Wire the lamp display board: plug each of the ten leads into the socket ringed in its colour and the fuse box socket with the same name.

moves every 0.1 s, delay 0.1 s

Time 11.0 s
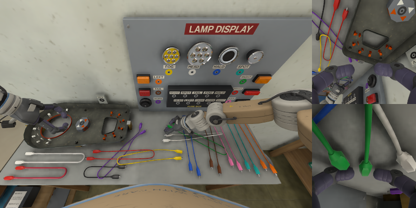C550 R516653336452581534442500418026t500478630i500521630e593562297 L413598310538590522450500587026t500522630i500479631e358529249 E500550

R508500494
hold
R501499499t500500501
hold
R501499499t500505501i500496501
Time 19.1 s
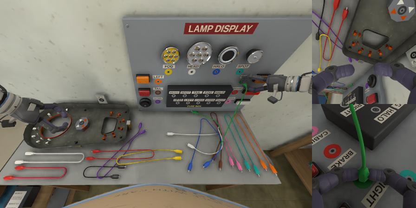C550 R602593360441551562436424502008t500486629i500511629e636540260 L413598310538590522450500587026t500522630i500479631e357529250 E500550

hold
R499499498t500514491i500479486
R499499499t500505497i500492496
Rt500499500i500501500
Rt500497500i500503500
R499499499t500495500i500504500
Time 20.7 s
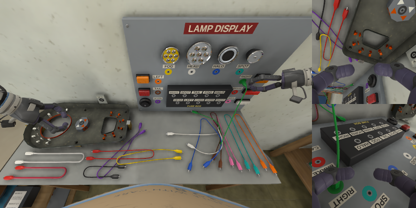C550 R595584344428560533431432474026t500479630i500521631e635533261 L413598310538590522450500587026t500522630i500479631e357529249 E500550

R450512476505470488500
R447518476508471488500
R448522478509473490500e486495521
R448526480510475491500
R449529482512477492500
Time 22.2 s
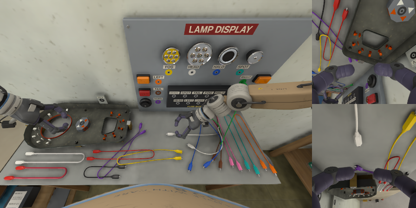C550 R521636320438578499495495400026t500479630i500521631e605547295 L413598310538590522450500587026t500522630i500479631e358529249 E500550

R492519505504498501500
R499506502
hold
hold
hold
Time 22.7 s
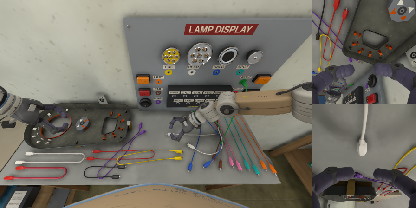C550 R517643322437578501499500400026t500479630i500521631e599554297 L413598310538590522450500587026t500522630i500479631e358529249 E500550

hold
R502499500
R503499500
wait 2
R501498499
hold
R501503500
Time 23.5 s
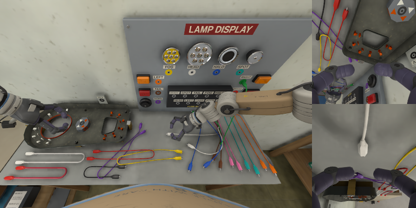C550 R518643322437578501498500400026t500479630i500521631e599554297 L413598310538590522450500587026t500522630i500479631e358529249 E500550

R501513500501498501500
R500519500
R500519500
R501516499500499500500
R501513499
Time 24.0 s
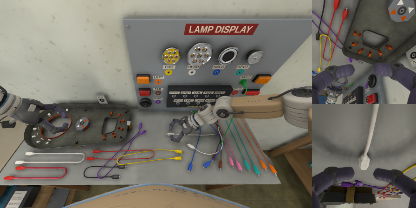C550 R518651323437578500500500400026t500479630i500521631e597558296 L413598310538590522450500587026t500522630i500479631e358529249 E500550

R501509499t500506500i500495500
R501505499
R501503499t500505500i500495500
Ri500495500
R502502498t500502500
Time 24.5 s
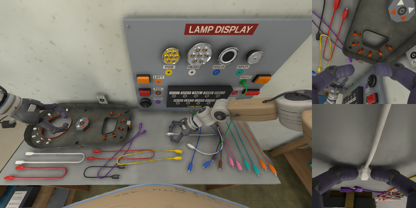C550 R518654323437577500501501400015t500484630i500516630e595561296 L413598310538590522450500587026t500522630i500479631e358529249 E500550

Rt500497501i500496501
Rt500503498i500492496
Rt500511494i500482489
Rt500517489i500475481
Ri500477483
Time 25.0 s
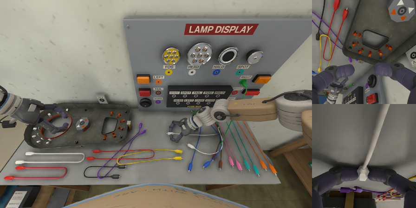C550 R518654323437577500501501400010t500485628i500512629e595561296 L413598310538590522450500587026t500522630i500479631e358529249 E500550

Rt500518489i500475483
hold
hold
R502490491499502499500
R501478485499505497500e512483501
R501467485497514494500t500516490i500477484e514476502
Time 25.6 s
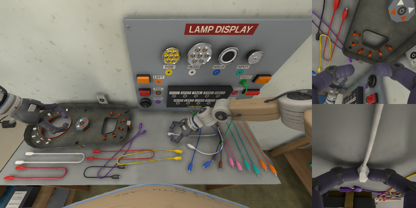C550 R518652321438578500499500400009t500486629i500512629e596561296 L413598310538590522450500587026t500522630i500479631e358529249 E500550

R501465489495524490500t500513492i500480488
R502470496493531489500t500514491i500478486
R502478504493534491500t500516489i500476483
R504484509493535493500t500517488i500475482
R505486512494535495500
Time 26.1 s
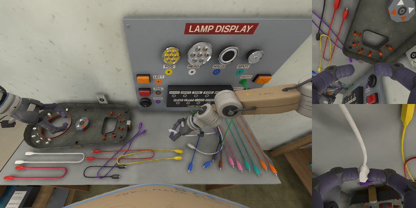C550 R519638320455587518453494412009t500486629i500512629e599550298 L413598310538590522450500587026t500522630i500479631e358529249 E500550

R507486514496536496500e482489509
R508486515498537497500e480488510
R509485516500538499500
R511484518503538499500
R513483521507536498500
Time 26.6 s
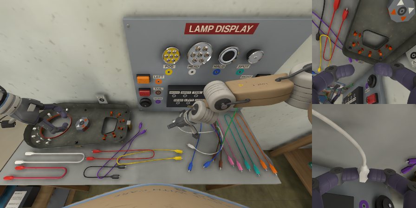C550 R523632328476590536410493457009t500486629i500512629e591545302 L413598310538590522450500587026t500522630i500479631e358529249 E500550

R513483525510534496500
R510488527509525496500
R507494525506515497500
R505498515503507498500t500516489i500477484
Rt500514491i500479487
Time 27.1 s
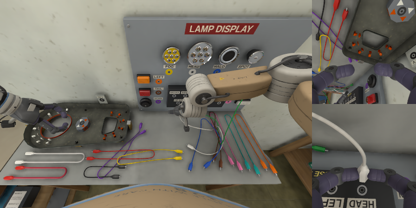C550 R529626341500585552400500499009t500486629i500512629e578543305 L413598310538590522450500587026t500522630i500479631e358529249 E500550

Rt500511493i500484491
R501499499t500507496i500489495
Rt500508495
hold
hold
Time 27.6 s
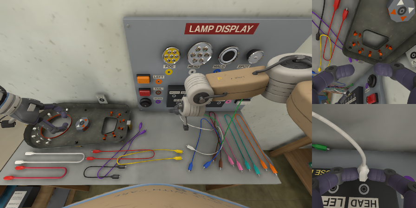C550 R529626342501585553400501500009t500486630i500512630e576543305 L413598310538590522450500587026t500522630i500479631e358529249 E500550

R501499498
R500497502
R499494508501500501500
R499493512
R500494512e498495500
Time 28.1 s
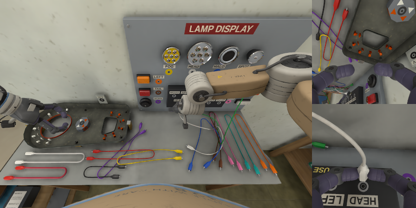C550 R528625344500585553400500500009t500486630i500512630e576543305 L413598310538590522450500587026t500522630i500479631e358529249 E500550

R500496510e496495500
R500498506
R501499504
hold
hold
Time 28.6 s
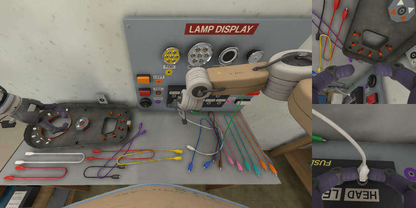C550 R528624349500584553400500500009t500486629i500512630e576541305 L413598310538590522450500587026t500522630i500479631e358529249 E500550

R501499500
R501499501
R501498502t500509494i500487493
R501498503t500511493i500485491
R501498506t500513491i500482489
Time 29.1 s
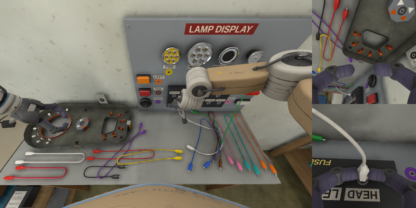C550 R528624350500584553400500500009t500486629i500512630e576541305 L413598310538590522450500587026t500522630i500479631e358529249 E500550

R501498508t500515490i500479487
R501497509501501501500t500516489i500477485
R501496510t500518487i500475482
R501496511
R501496511t500517488i500474481
